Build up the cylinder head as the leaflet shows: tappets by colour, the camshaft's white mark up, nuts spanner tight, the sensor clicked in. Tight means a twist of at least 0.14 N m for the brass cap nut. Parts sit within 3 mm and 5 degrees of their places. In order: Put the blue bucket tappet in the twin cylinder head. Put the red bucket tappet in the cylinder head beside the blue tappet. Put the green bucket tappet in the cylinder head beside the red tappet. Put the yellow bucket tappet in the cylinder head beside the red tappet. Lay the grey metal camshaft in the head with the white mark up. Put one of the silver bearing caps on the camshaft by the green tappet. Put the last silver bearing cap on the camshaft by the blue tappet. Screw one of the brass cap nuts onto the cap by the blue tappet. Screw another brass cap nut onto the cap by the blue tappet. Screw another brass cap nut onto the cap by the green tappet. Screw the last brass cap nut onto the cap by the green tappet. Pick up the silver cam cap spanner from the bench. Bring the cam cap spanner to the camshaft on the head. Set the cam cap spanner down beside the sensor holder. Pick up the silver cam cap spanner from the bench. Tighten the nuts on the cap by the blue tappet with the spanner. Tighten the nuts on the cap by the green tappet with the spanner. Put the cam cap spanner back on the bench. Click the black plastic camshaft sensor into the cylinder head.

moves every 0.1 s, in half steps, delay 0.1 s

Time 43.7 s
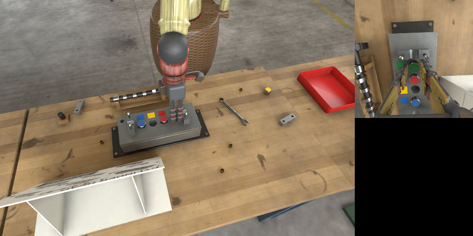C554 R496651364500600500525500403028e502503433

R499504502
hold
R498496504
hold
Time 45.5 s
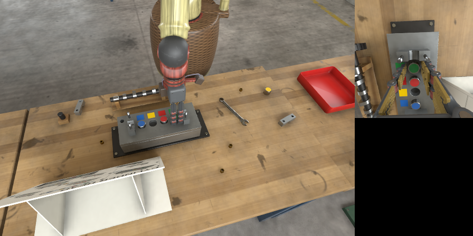C554 R497653364500600500525500403038e501504432

R497430501
R500418504
R508408506
R521408511
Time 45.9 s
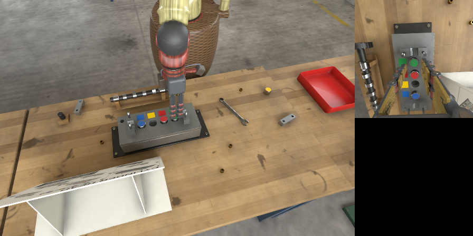C554 R496642364500600500525500403038e502498438

R556424528
R588440543
R611462555
R619478556
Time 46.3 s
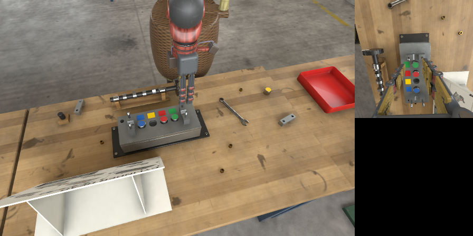C554 R507627369500600500525500403044e507489450

R621494559
R621500557
R621506557
R621510559
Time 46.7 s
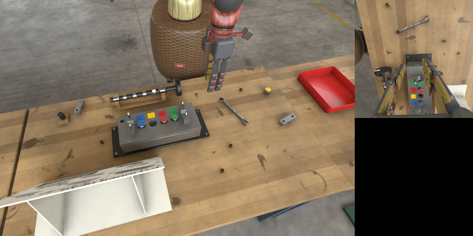C554 R531624380499600500525500403044e516486458

R621514559
R621520559
R621524559
R619530556500500496500
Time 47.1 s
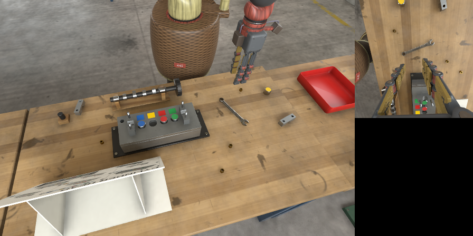C554 R555627391498600500525500403044e525486461

R619534556
R617542558502500496500
R613550556
R607560551
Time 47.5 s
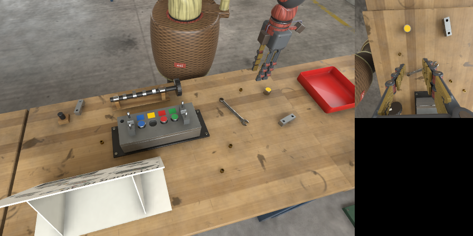C554 R579634402499600499525500403044e537490462

R595574546
R580582538
R551578528
R526564515
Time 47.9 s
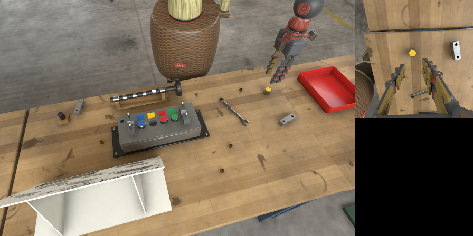C554 R599648411499600500525500403044e552498458

R508542506
R501524503
R499510502
hold
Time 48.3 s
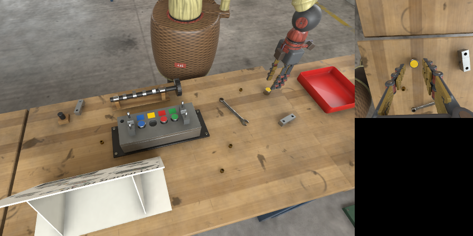C554 R603658413499600500525500403044e557504455

hold
hold
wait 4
R494508500
R490520498
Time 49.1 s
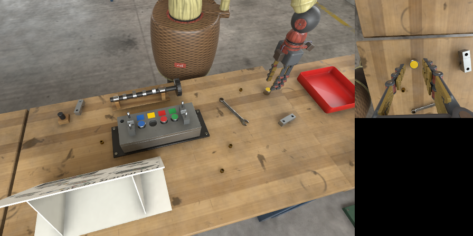C554 R603659413500600500525500403044e557505455

R491536501
R496542500
R497534503
R497516501
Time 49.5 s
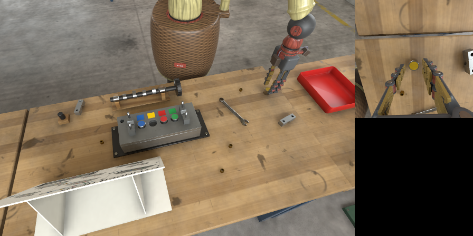C554 R602666412500600500525500403044e560509452

R497502503
hold
hold
R499498502500500500471
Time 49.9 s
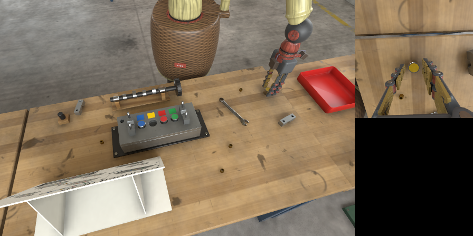C554 R601669412500600500525500403044e561510451

hold
hold
hold
hold
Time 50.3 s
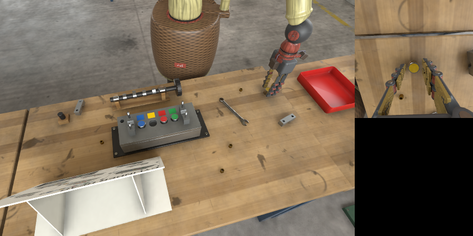C554 R602669412500600500525500403040e561511451

hold
R499496502
hold
hold
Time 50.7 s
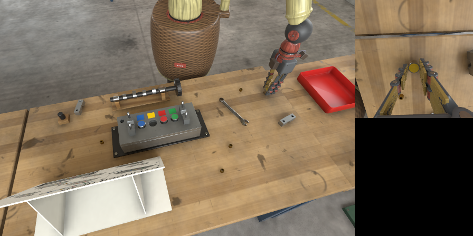C554 R602669412500600500525500403028e561511451

hold
R497480501
R494462500
R479430493
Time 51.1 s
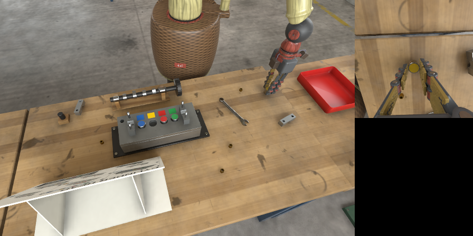C554 R602667412500600500525500403028e560510451

R456406486
R432396471
R407404463
R390422456
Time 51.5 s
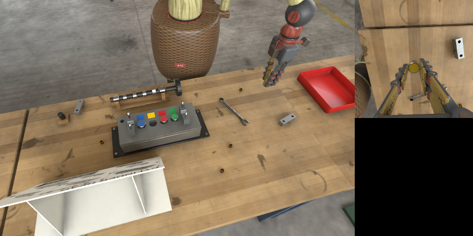C554 R592650408501600500525500403028e549499456

R384432451
R380442450
R376448450
R372454449
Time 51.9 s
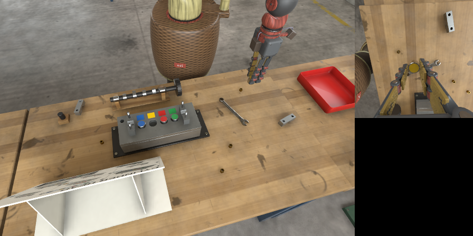C554 R569637398501600500525500403028e534490459

R372458449
R371464446
R370468448
R368474447
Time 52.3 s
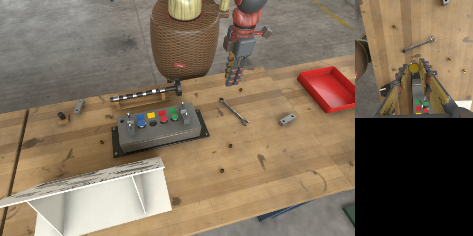C554 R544629388501600501525500403028e521487459

R366478446
R366484446
R367488444
R366496446498500504500
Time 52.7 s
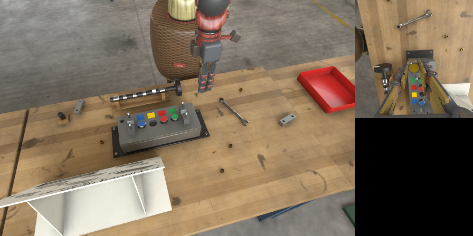C554 R518626377502600501525500403028e512487456

R366504446
R370520448
R374536449
R390558456
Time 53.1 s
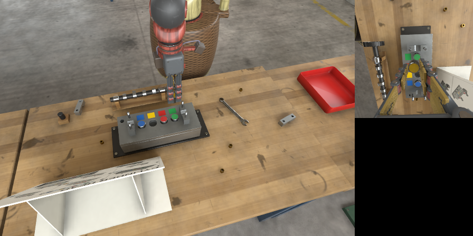C554 R492628366501600501524500403028e502491447

R411574465
R442576478
R470564490
R490542498
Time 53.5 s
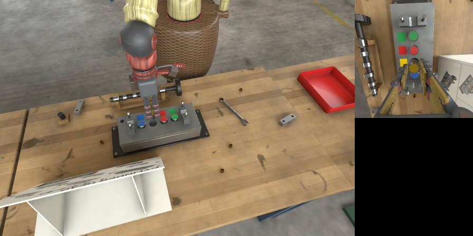C554 R476643359501600501524500403028e493501435

R497524501
R499508502
hold
hold
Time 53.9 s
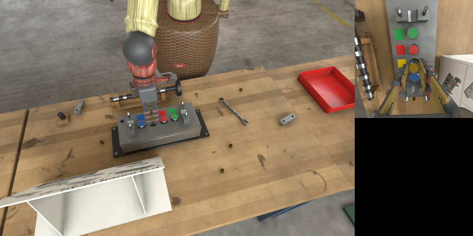C554 R476647359500600500525500403028e491504432

R500502500
R500506500
R499508502
R499506502
R499508502
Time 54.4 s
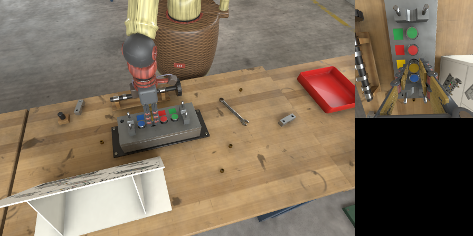C554 R476649358500600500525500403028e491505431

R499512502
R499514502
R499512502
R501508503
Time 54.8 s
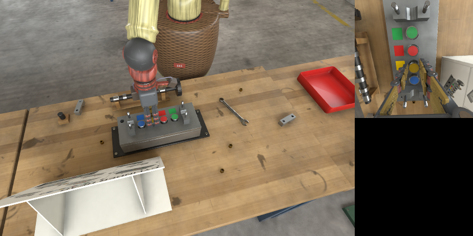C554 R476652358500600500525500403028e491507430

R501504503
hold
hold
hold
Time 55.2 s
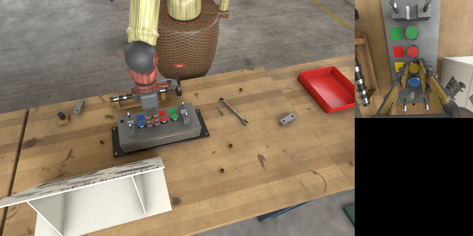C554 R476654358500600500525500403028e491508429

R499498502500500500510
hold
hold
Re497496486
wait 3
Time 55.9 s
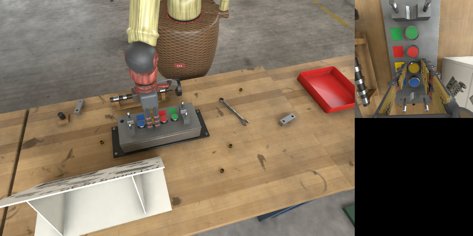C554 R476654358500600500525500403038e491507428

R498496504
hold
hold
hold
R499484502500500500510
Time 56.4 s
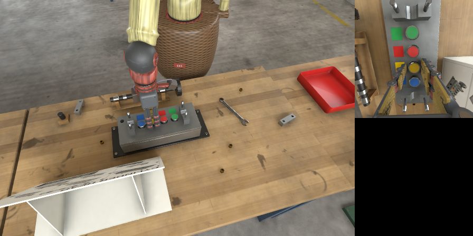C554 R476654358500600500525500403038e491507429

R498470504
R499446513498500499500
R498434530496502498500
R495434563494502498500
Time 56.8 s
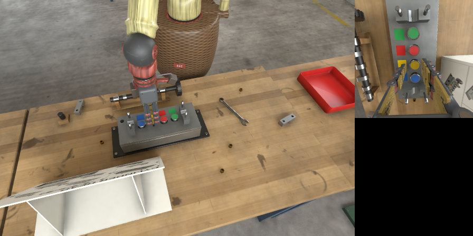C554 R476647360500600499524499403042e491504431

R492450596494502498500
R490470617493504497500
R491484620492504499500
R490502624493504497500
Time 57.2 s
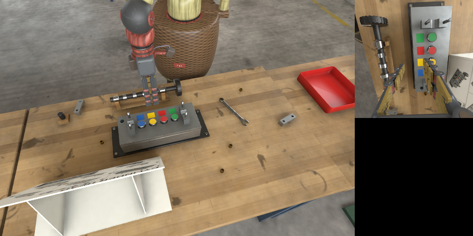C554 R475638379502600493522493403048e492492449

R491514620494504498500
R492530607494504498500e492488540
R495540589496502498500e488500519
R498544558496502498500e487512495
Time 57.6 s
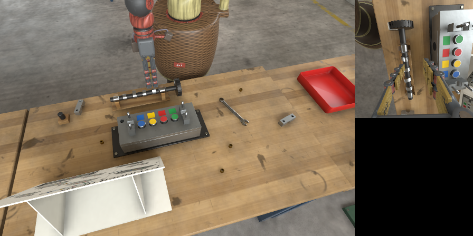C554 R473642401503599488520487403048e492487463

R498542530
R500528511
R501514503
hold
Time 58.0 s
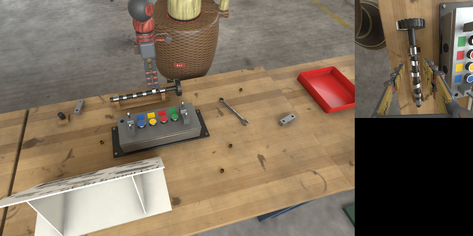C554 R473650407504599487519486403048e490489462

R501498503
hold
hold
hold
hold
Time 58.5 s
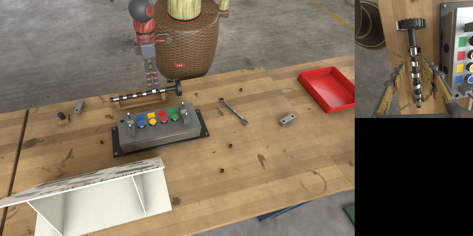C554 R473650407503599487519486403048e490489461

hold
hold
R501498503
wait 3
R500504500496500498500
R500514500494500500500
R503530499494500500500
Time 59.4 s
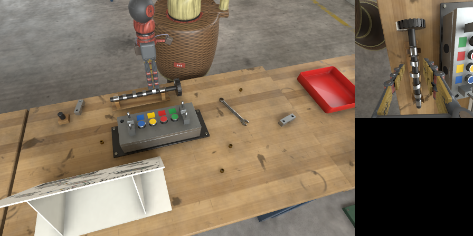C554 R473651407504599486519486403048e490490461

R502542496494500500500
R503546493
R500540494
R502526496
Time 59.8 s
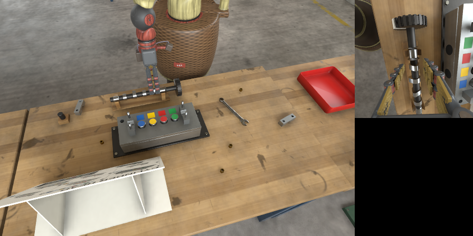C554 R474659405504598483519482403048e488496458

R502514501
hold
hold
hold
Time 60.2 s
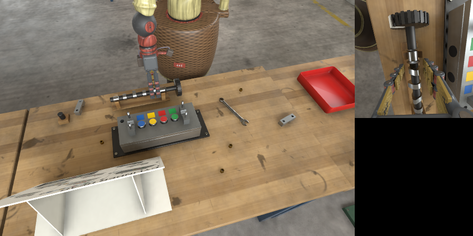C554 R474663405504598482519482403048e488499457

R500498500500500500464
hold
hold
hold
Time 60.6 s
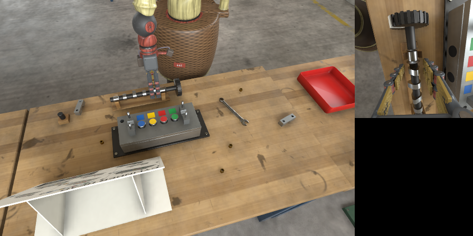C554 R474663405504598482519482403048e488499456

hold
hold
hold
hold
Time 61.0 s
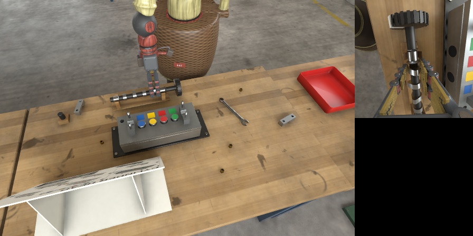C554 R474663405504598482519482403030e488499456

hold
hold
hold
hold
R498480504
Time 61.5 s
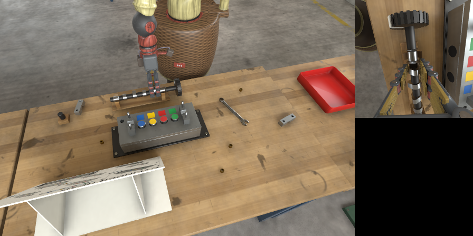C554 R474663405504598482519482403029e488499456

R499460502
R501428498502500501500
R503406493506500500500
R510392480510500502500
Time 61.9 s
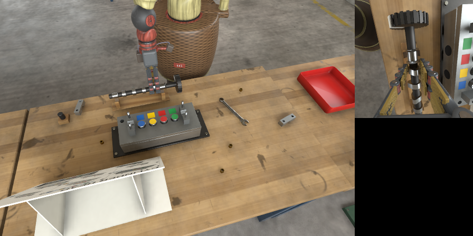C554 R474655405504599484519484403029e489495458

R517398464516500504500
R523408449517500505500
R531424441519500506500
R536434430519500506500
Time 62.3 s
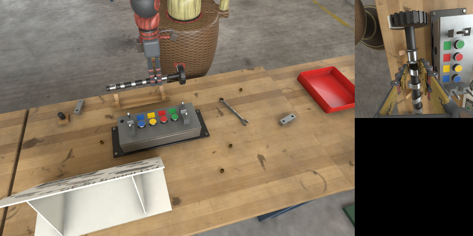C554 R478639398502600496519496402029e494485460

R539442427519500506500
R542450425519500506500
R543458423519500506500
R543466423520498504500
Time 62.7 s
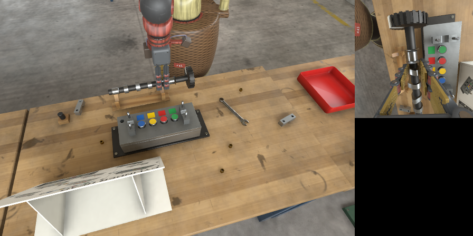C554 R486630383497599512518512402029e498486451

R543476423518498503500
R542492425516500504500
R537510431516500504500
R526532454512500503500
